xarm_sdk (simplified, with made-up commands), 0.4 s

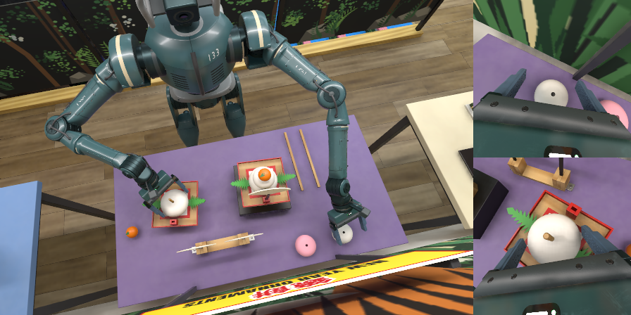R 481 -190 99, 47 34 -81, 59 -81 0, 110. L 730 418 59, 76 20 -62, 26 -97 1, 98. Base. Camera 705 23 1020, -35 5 -94, 21 98 -3
right.set_servo_cartesian([481.0, -190.1, 99.5, -180.0, -35.7, 35.9])
right.set_gripper_position(850)
left.set_servo_cartesian([730.4, 418.2, 58.9, 179.4, -51.6, 15.2])
left.set_gripper_position(756)
base.move(0.0, 0.0, 0.0)

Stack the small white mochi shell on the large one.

right.set_servo_cartesian([497.4, -203.0, 154.8, -180.0, -35.8, 29.3])
right.set_gripper_position(803)
left.set_servo_cartesian([714.9, 407.0, 58.9, 179.1, -52.1, 16.0])
base.move(0.0, 0.2, 0.0)
